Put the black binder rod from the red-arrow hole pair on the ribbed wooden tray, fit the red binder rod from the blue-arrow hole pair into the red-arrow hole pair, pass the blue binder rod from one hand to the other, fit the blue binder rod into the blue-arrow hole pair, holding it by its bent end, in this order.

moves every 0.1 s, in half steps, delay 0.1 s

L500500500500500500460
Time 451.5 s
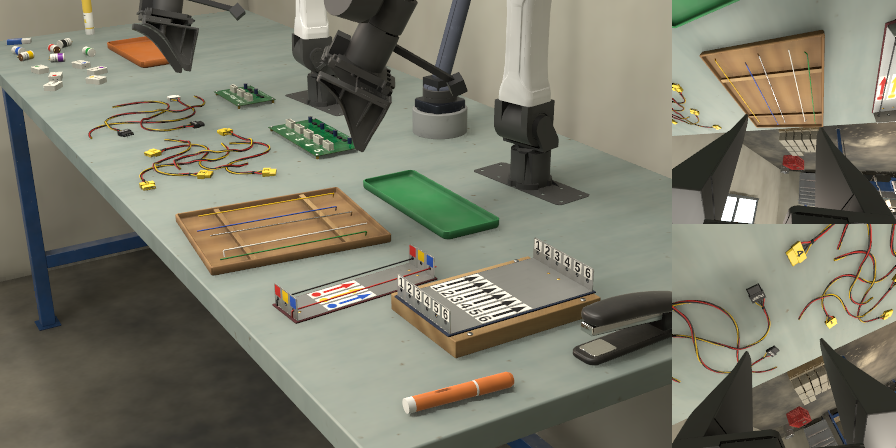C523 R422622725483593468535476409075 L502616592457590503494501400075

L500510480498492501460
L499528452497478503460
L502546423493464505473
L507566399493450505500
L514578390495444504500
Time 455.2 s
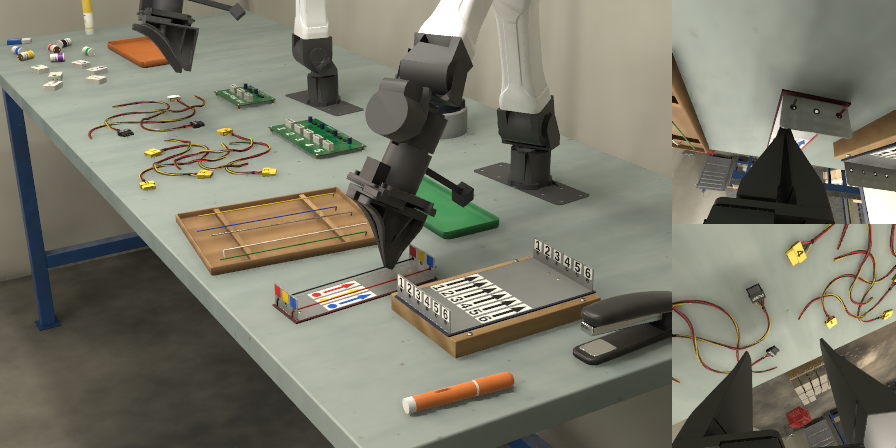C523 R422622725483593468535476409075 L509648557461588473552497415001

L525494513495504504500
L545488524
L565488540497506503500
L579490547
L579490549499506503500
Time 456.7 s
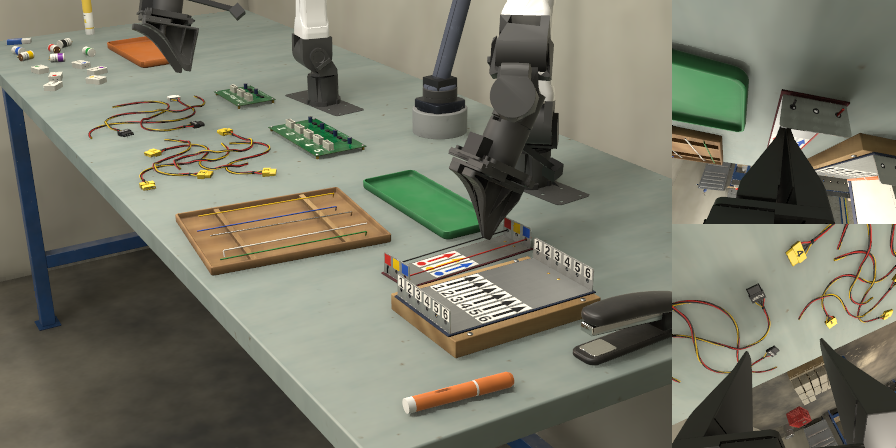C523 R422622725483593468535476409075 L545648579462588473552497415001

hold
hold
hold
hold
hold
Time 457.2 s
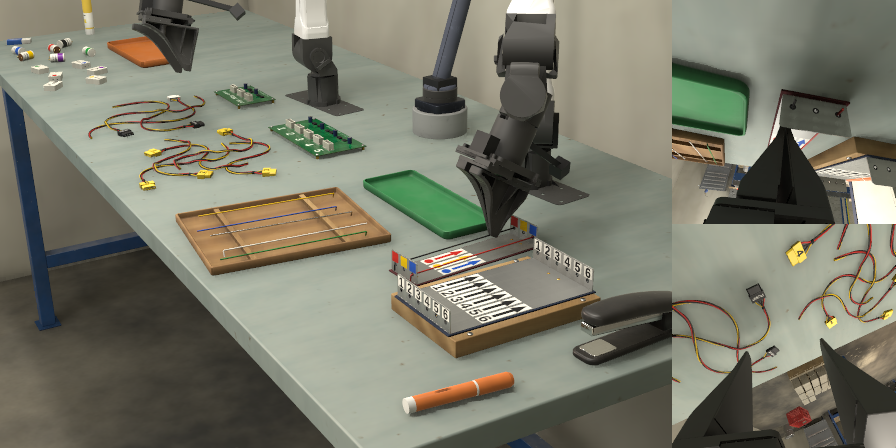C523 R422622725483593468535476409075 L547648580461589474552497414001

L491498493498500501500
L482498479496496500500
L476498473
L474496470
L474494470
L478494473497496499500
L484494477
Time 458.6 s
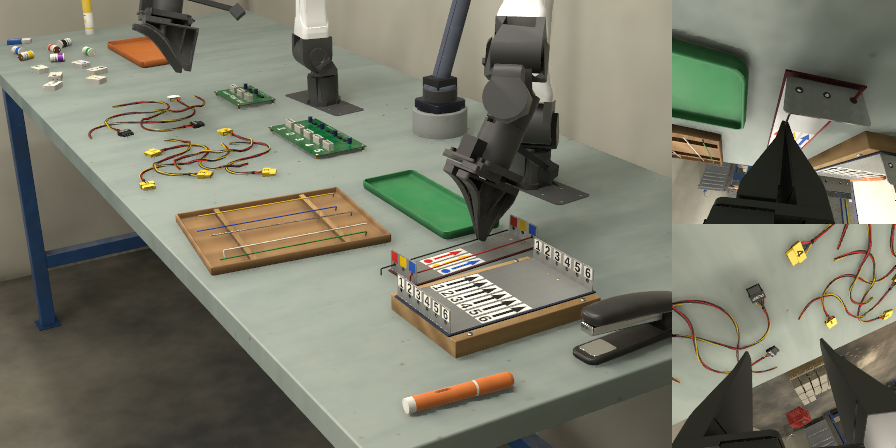C523 R422622725483593468535476409075 L542648577462589474552497414001

L464498472503494488500
L455498460
L451502460
L451502462
L458504472503494492500
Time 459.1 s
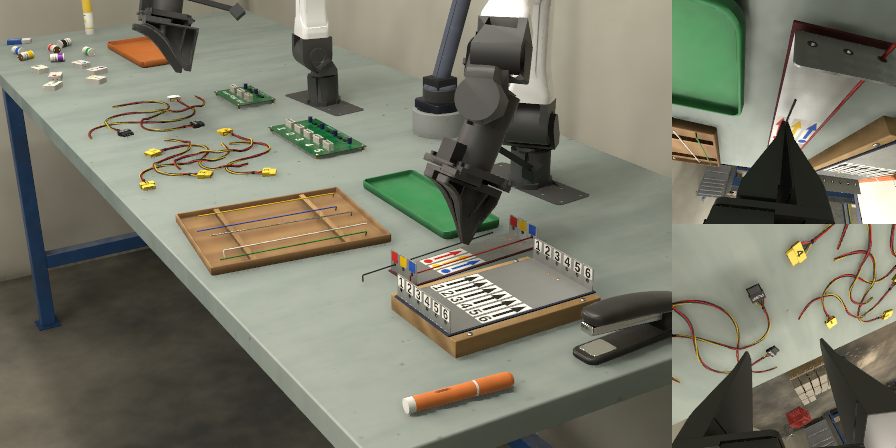C523 R422622725483593468535476409075 L535648573465590476551497414001

L466504482505496491500
L478504490
hold
hold
hold
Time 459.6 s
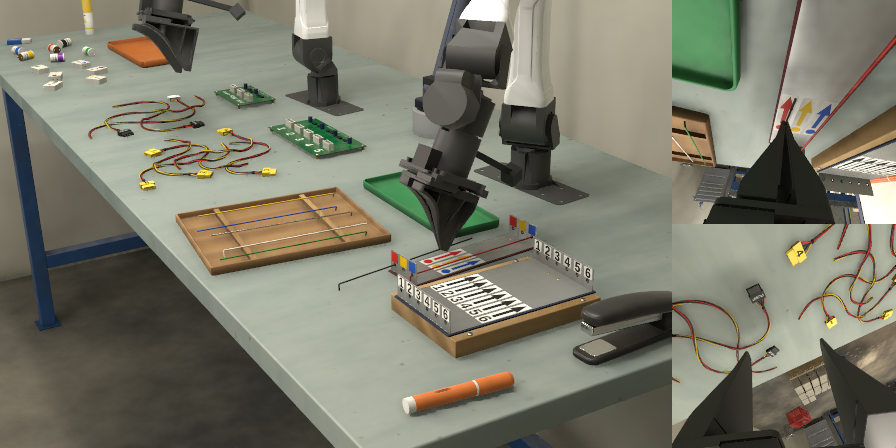C523 R422622725483593468535476409075 L528648568467591476551496414001

hold
hold
hold
hold
hold
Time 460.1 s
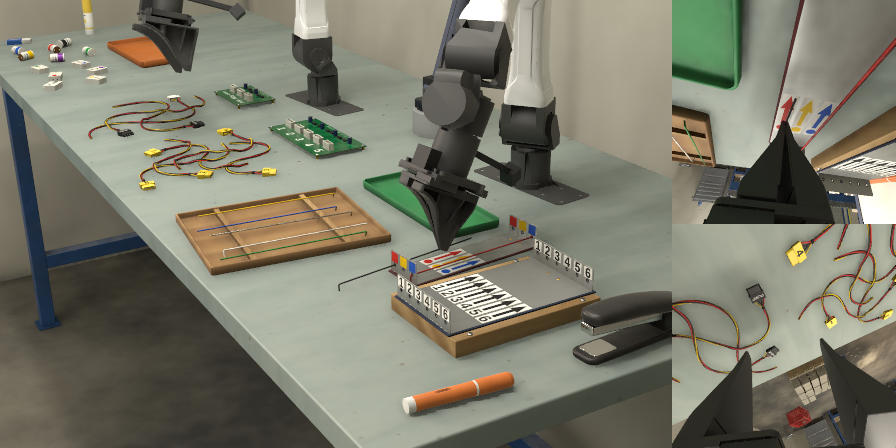C523 R422622725483593468535476409075 L528648568467591476552496414001

L503506503505498496523
hold
hold
hold
L491488495
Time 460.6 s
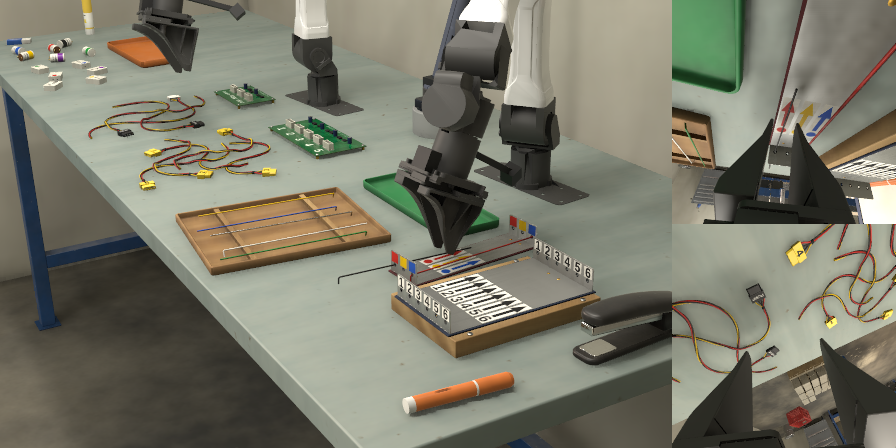C523 R422622725483593468535476409075 L529648569467592477552497414024

L474462485503496497500
L453448472500496500500
L432446457497496508500
L424458454495496513500
L423474457495496515500
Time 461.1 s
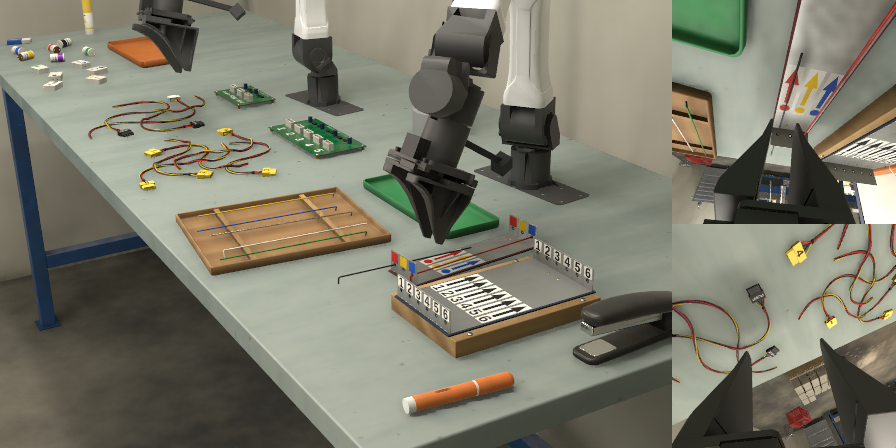C523 R422622725483593468535476409075 L523641565466591475551496414024

L412486452497498519500
L394490441491500525500
L394508441489500526500
L419540458493500518500
L451566482498500512500
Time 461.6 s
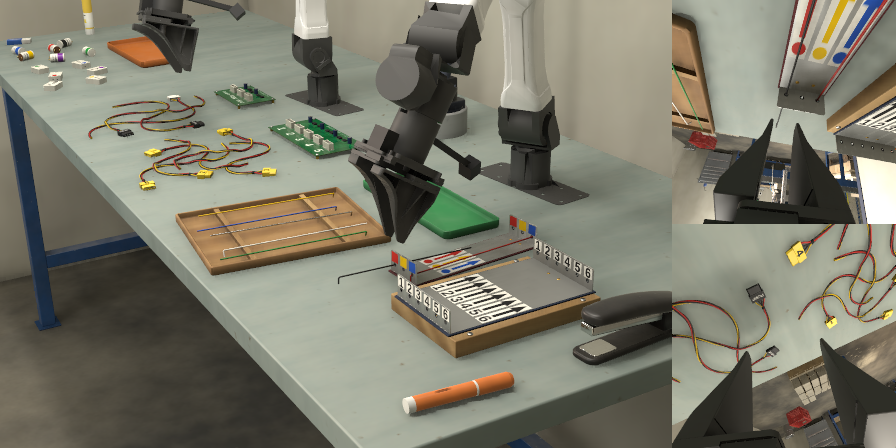C523 R422622725483593468535476409075 L509638556458586471552497415024

L478576499503500503500
L495568509506500499500
L498550512
hold
hold
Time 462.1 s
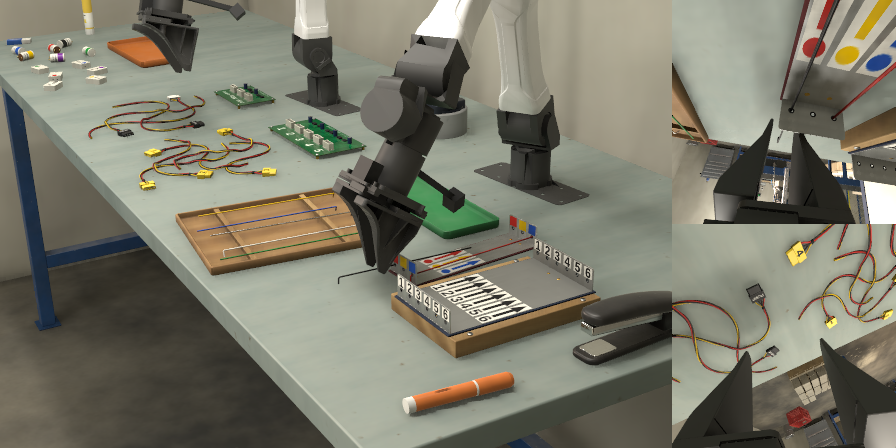C523 R422622725483593468535476409075 L505648555456585472552498415024

hold
hold
hold
L497516508504500500476
hold
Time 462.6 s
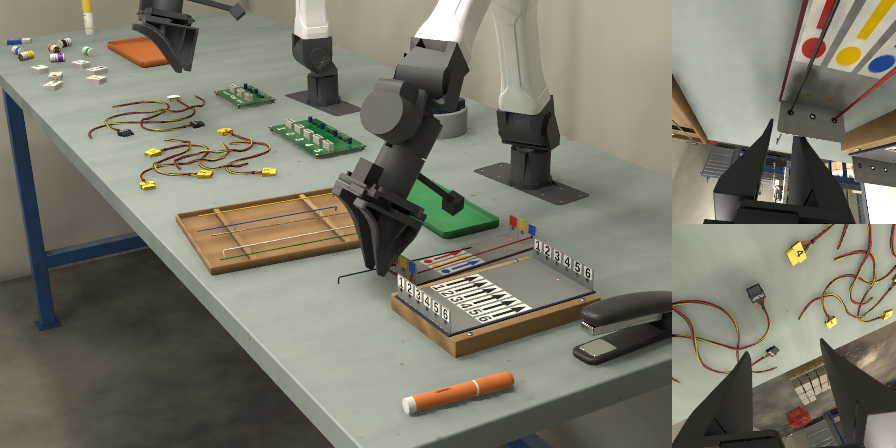C523 R422622725483593468535476409075 L504648554456585471552498415024

hold
hold
L490514502504498500500
L478510490505496496500
L459508476505494496500
L437508464
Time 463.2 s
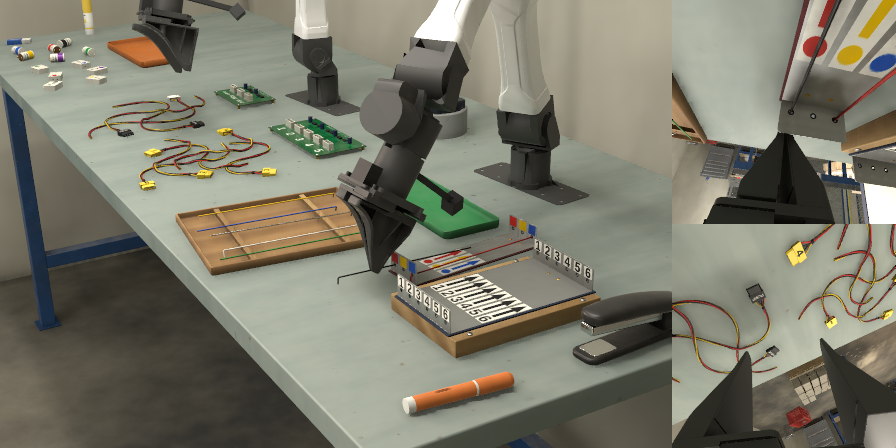C523 R422622725483593468535476409075 L504648553456585471552498415001

L426508458
L425510460504496494500
L427510461
L428512463
L429512465
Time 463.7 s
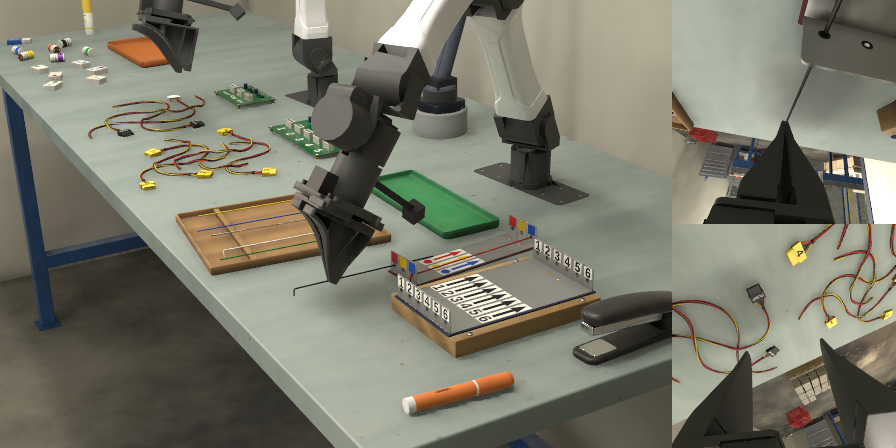C523 R422622725483593468535476409075 L489647544456585470552497415001

L431512466
L436512466507496495500
L443512468503496497500
L458514479
L477518492
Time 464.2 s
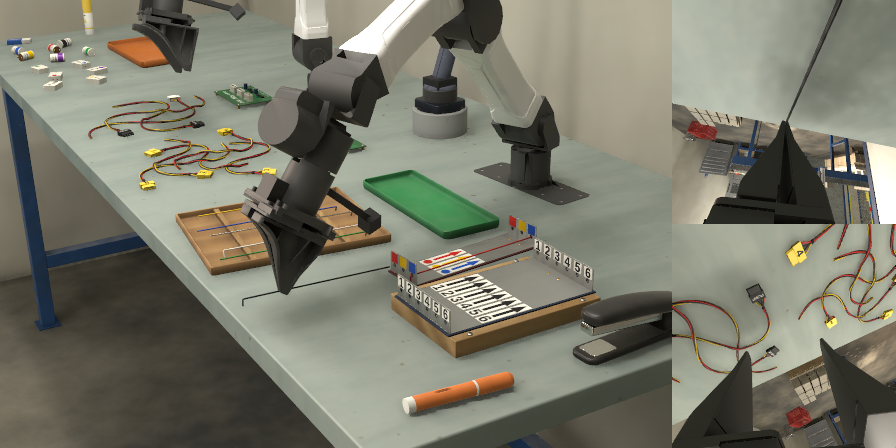C523 R422622725483593468535476409075 L475645535455583469553497415001

hold
hold
hold
L502518506505498496500
hold
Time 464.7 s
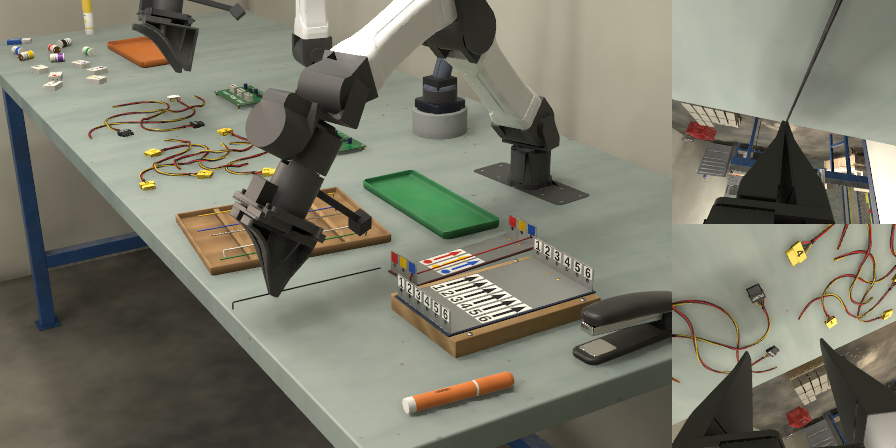C523 R422622725483593468535476409075 L473645534456584469553497415001

hold
L500492504
L497468512504498494500
L484440535497500499500
L470424563492504506500
L467436605493508505500
L467444633494512502500
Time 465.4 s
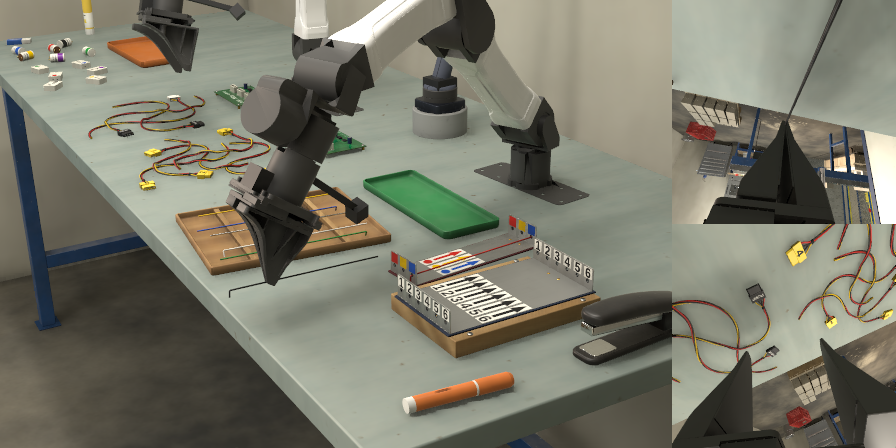C523 R422622725483593468535476409075 L472641536456584469553496415001

L465452639495512504500
L468468635495510504500
L473482631496508502500
L477490629498508501500
L474496618496508502500
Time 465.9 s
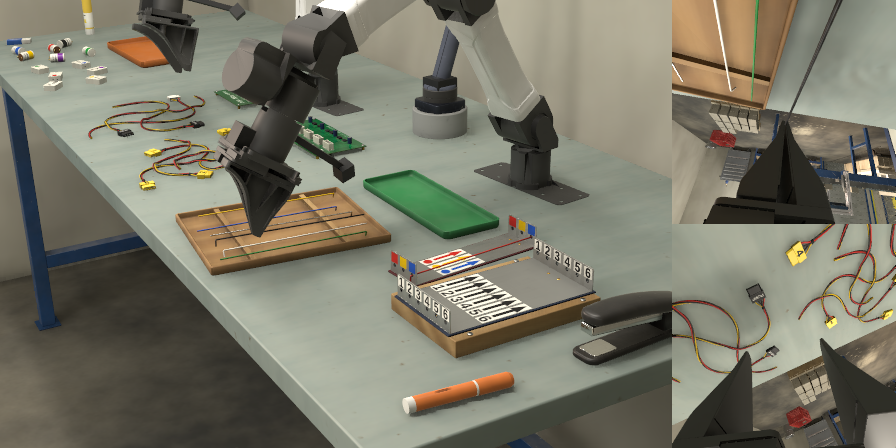C523 R422622725483593468535476409075 L466637563454585475543496410001

L472506603497506503500
L480536576498504501500
L489566550499502498500
L501572528500498496500
L507566512500496496500
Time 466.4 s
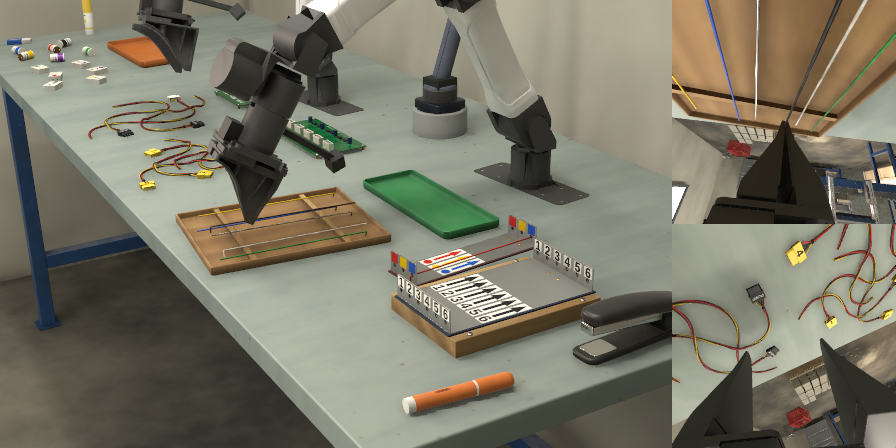C523 R422622725483593468535476409075 L463643584455587480535497406001

L505552502500496496500
hold
hold
hold
hold
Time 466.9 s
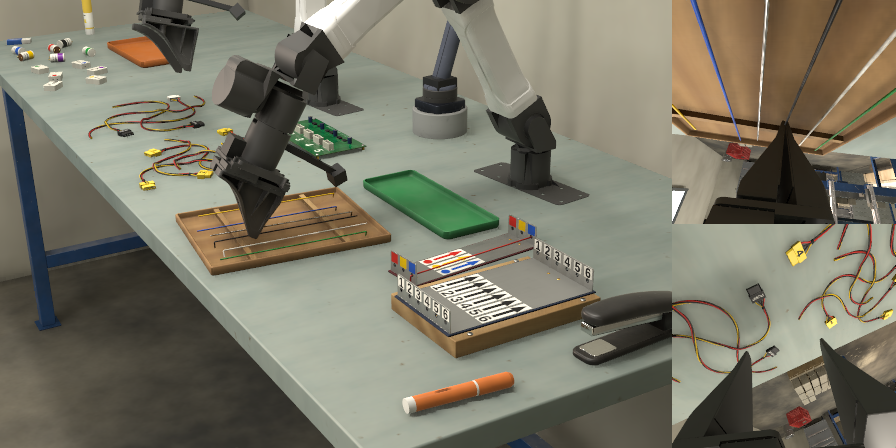C523 R422622725483593468535476409075 L463648585456588480535496406001

hold
L506524499501498497519
hold
hold
hold
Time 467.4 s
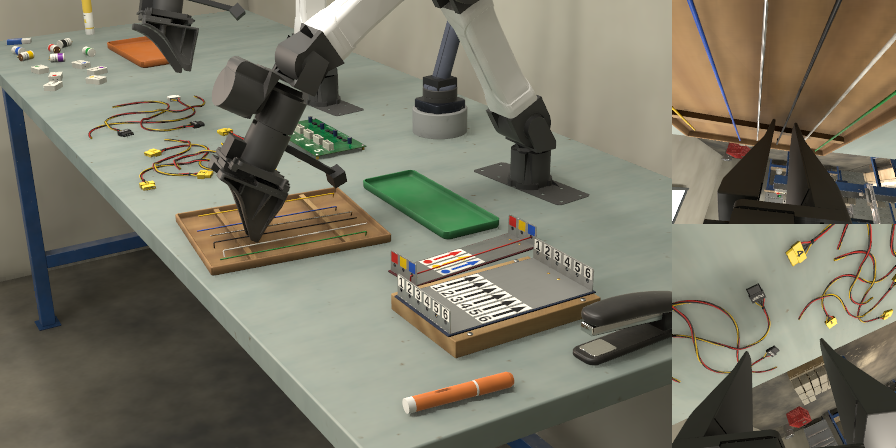C523 R422622725483593468535476409075 L463649585456588480535496406020

L506506499
L507478497499498498500
L509448496497500499500
L510418493
L526400489495500504500
L548398480494500511500
L585418475495500513500
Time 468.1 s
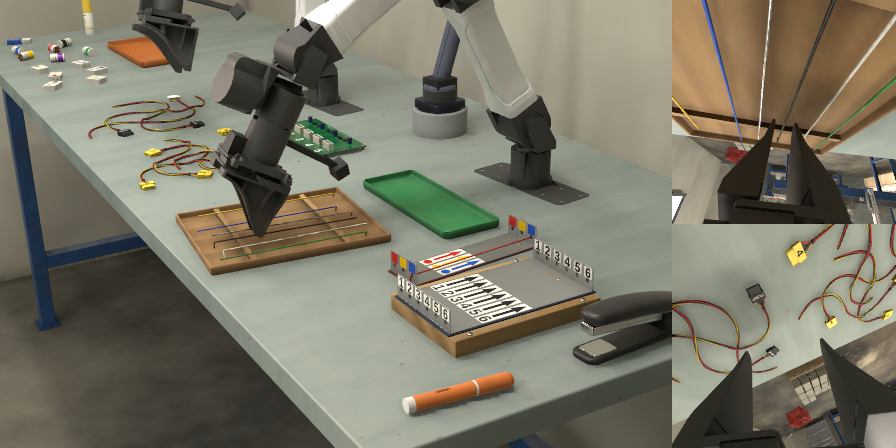C523 R422622725483593468535476409075 L465645586458589481535496406020

L624452474497498508500
L647488477501498502500
L650506480504498498500
L635506484
L611498490501504502500
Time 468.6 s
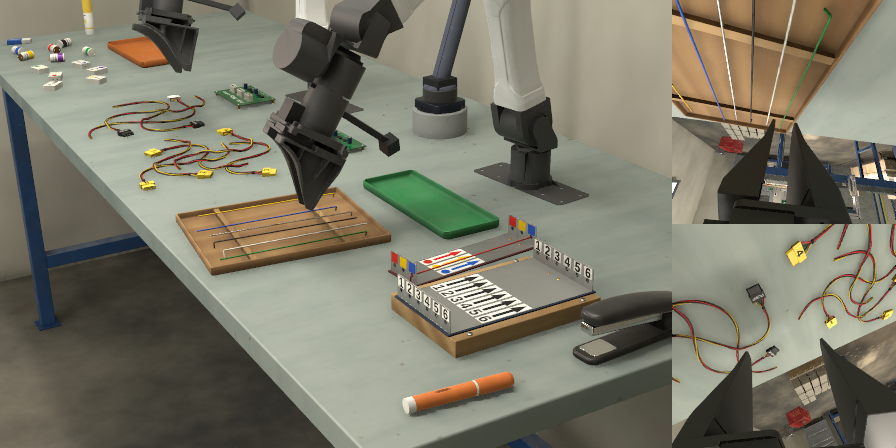C523 R422622725483593468535476409075 L486636581456587477540496409020

L589492495501506502500
L578494499501506502500
L590498501503504501500
L614502504506504498500
L635502501506502498500
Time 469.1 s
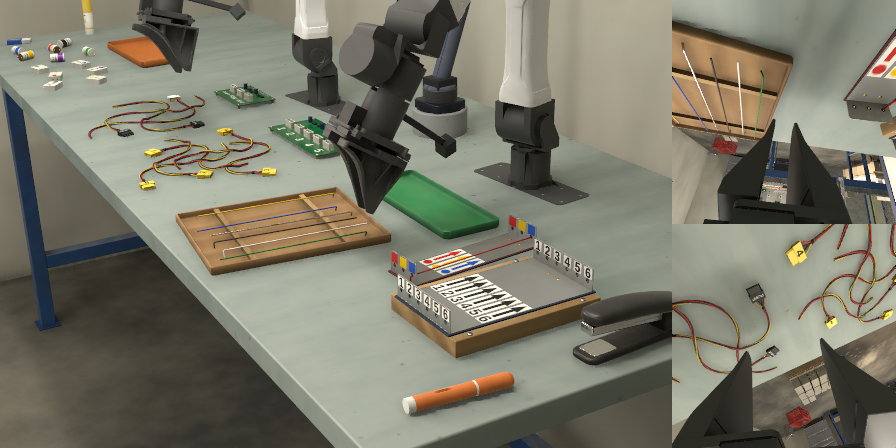C523 R422622725483593468535476409075 L505637578457587477543497410020

L644500497506502498500
L646502497504502500500
L643506498504504500500
L636514497505504502500
L626524494505502502500
